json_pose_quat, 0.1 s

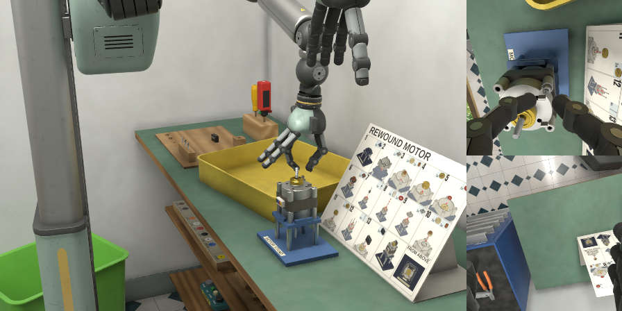R 363 -561 1348, 0 0 -100, 0 100 0, 126, tips 0 -75 145, 23 74 147, 0 74 147, -23 74 147. L 470 -55 1002, -9 0 -100, 100 -2 -9, 15, tips 0 17 145, 23 -101 131, 0 -15 147, -23 -101 131. Base. Camera 13 -1437 1528, 19 93 -32, 98 -21 -3
{"right": {"position": [0.363, -0.561, 1.348], "rotation": [0.001, 0.000, -1.000, -0.001], "gripper": 0.126, "thumb": [0.000, -0.075, 0.145], "index": [0.023, 0.074, 0.147], "middle": [0.000, 0.074, 0.147], "ring": [-0.023, 0.074, 0.147]}, "left": {"position": [0.470, -0.055, 1.002], "rotation": [0.030, -0.713, -0.700, 0.032], "gripper": 0.015, "thumb": [0.000, 0.017, 0.145], "index": [0.023, -0.101, 0.131], "middle": [0.000, -0.015, 0.147], "ring": [-0.023, -0.101, 0.131]}, "base": [0.000, 0.000, 0.000]}

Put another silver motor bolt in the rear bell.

{"right": {"position": [0.362, -0.561, 1.348]}, "left": {"position": [0.469, -0.053, 1.032], "rotation": [0.031, -0.713, -0.700, 0.031], "gripper": 0.016, "thumb": [0.000, 0.018, 0.144], "index": [0.023, -0.103, 0.129], "middle": [0.000, -0.016, 0.147], "ring": [-0.023, -0.103, 0.129]}}
